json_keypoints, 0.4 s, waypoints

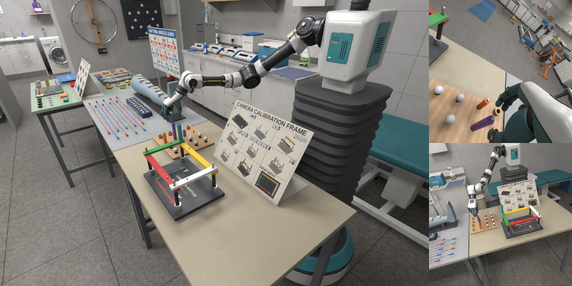R 553 -565 945, 3 -1 -100, 97 -26 3, 42, tips 15 18 124, 24 75 125, 6 75 125, -10 40 66, -21 39 59. Base. Camera 1019 501 1466, -48 -71 -52, -81 58 -4
{"arm": {"points": [549.6, -564.0, 1065.2, 523.6, -557.1, 944.2, 583.3, -573.0, 946.3], "thumb": [15.3, 18.1, 124.3], "index": [23.6, 75.2, 125.1], "middle": [6.3, 74.8, 124.8], "ring": [-10.0, 40.1, 65.9], "little": [-21.5, 39.2, 59.1]}, "base": [0.0, 0.0, 0.000]}

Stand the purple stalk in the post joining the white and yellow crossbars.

{"arm": {"points": [549.2, -563.3, 1045.0, 527.5, -557.8, 924.2, 578.8, -571.3, 926.0], "thumb": [15.3, 23.1, 124.3], "index": [23.6, 71.2, 125.1], "middle": [6.3, 70.8, 124.8], "ring": [-10.1, 40.2, 65.7], "little": [-21.3, 39.2, 59.5]}, "base": [0.0, -0.1, 0.000]}
